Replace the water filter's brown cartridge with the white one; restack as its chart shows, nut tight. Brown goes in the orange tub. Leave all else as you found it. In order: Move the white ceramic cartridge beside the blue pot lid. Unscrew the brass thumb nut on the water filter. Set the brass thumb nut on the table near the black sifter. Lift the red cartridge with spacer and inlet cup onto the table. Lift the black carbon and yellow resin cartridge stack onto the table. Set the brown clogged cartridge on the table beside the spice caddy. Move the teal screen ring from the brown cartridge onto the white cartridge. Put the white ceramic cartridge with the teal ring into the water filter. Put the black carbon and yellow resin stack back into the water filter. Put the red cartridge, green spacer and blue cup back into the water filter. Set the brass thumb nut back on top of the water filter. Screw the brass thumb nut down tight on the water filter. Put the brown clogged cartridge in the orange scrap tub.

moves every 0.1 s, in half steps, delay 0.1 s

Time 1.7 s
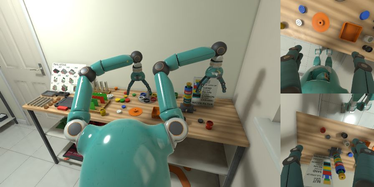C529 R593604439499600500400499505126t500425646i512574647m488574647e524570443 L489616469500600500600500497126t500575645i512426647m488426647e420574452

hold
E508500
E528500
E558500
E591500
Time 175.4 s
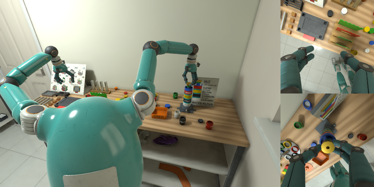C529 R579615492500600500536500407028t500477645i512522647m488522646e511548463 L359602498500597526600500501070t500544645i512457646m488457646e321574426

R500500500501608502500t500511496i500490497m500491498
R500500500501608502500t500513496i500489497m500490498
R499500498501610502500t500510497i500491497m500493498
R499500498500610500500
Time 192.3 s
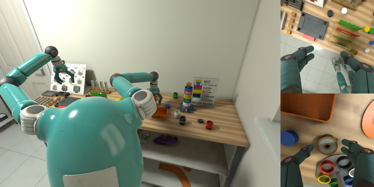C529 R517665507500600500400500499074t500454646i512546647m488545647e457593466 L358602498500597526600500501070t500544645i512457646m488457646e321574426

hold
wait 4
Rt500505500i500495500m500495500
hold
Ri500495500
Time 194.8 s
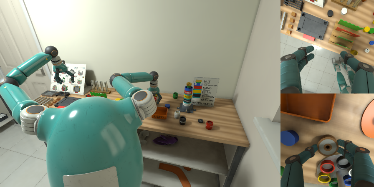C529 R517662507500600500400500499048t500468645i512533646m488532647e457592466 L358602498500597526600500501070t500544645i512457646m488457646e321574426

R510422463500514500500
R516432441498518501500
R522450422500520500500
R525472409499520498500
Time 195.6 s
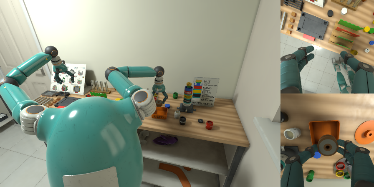C529 R524645480500600501403499523048t500468645i512533646m488532646e453580462 L358602498500597526600500501070t500544645i512457646m488457646e321574426

R503502490
hold
hold
hold
hold
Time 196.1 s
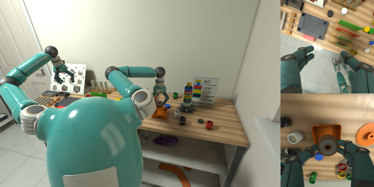C529 R525645478500600500403500525048t500468645i512533646m488532646e453579462 L358602498500597526600500501070t500544645i512457646m488457646e321574426

hold
R502522496
R504544492
R503558490
R502560493
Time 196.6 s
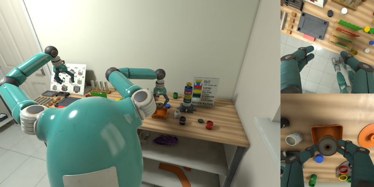C529 R526650477500600500403500525048t500468645i512533646m488532646e453582463 L358602498500597526600500501070t500544645i512457646m488457646e321574426

R502556496
R500546497
R500532500
R500524500
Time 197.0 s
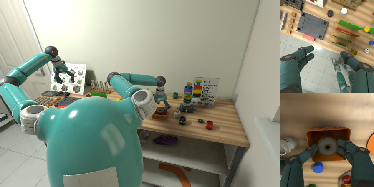C529 R526661476500600500403500525048t500468645i512533646m488532646e454590464 L358602498500597526600500501070t500544645i512457646m488457646e321574426

R500512500
hold
hold
Rt500512497i500491498m500490498
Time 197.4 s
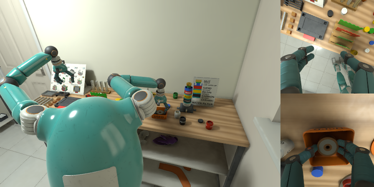C529 R526664476500600501403500525048t500468645i512532646m488532646e454592464 L358602498500597526600500501070t500544645i512457646m488457646e321574426

R500500500t500504500i500497500m500497500
Rt500499500i500501500m500501500
Rt500498500i500502500m500502500
Rt500497500i500503500m500503500
R500500500
R500490500
R500478500i500503500m500502500
R500464500t500498500i500501500m500501500e498470497
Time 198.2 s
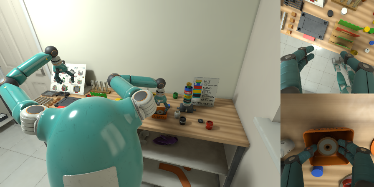C529 R526663476500600500403500525054t500464646i512535646m488535647e454591464 L358602498500597526600500501070t500544645i512457646m488457646e321574426

R499452498
R496436488
R493424478
R489418468
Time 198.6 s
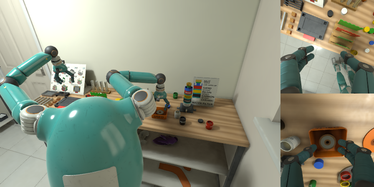C529 R526653475500600500403500525056t500463646i512536646m488536647e453584463 L358602498500597526600500501070t500544645i512457646m488457646e321574426

R488422464
R491438467
R493456478e489468486
R497478490e494480492
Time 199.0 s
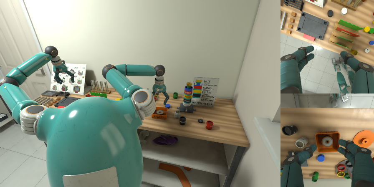C529 R523636467500600501403500525056t500463645i512536646m488536647e449573458 L358602498500597526600500501070t500544645i512457646m488457646e321574426

hold
hold
hold
hold
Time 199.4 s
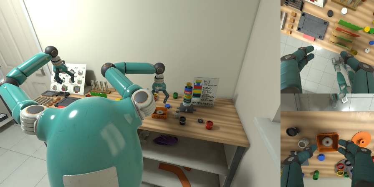C529 R523635466500600500403500525056t500463646i512536646m488536647e449572458 L358602498500597526600500501070t500544645i512457646m488457646e321574426

hold
hold
R500500500
hold
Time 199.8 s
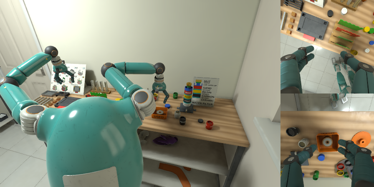C529 R523635466500600500403500525056t500463646i512536646m488536647e449572458 L358602498500597526600500501070t500544645i512457646m488457646e321574426

hold
hold
hold
hold
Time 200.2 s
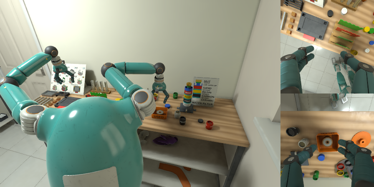C529 R523635466500600500403500525056t500463645i512536646m488536647e449572458 L358602498500597526600500501070t500544645i512457646m488457646e321574426

done
